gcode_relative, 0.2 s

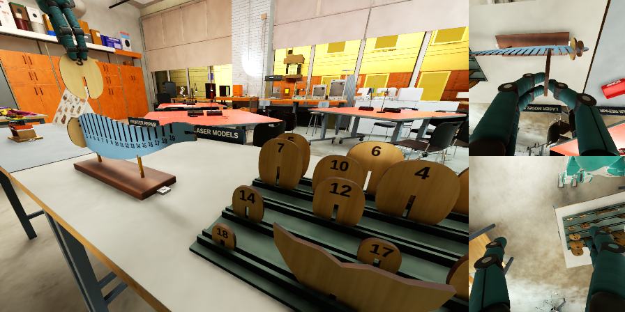R 291 -329 1333, 0 0 -100, 0 100 0, 126, tips 0 -75 146, 12 74 147, -12 74 147. L 291 696 1158, 15 -5 -99, -10 99 -7, 0, tips 0 8 145, 12 -8 147, -12 -9 146. Base. Head 41 20. Camera 178 61 1065, 71 62 -34, 66 -75 0

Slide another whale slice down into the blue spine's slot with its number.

T2 G91 G1 X-12.2 Y34.5 Z-8.3 A-0.1 B0.1 C3.6 S0.0
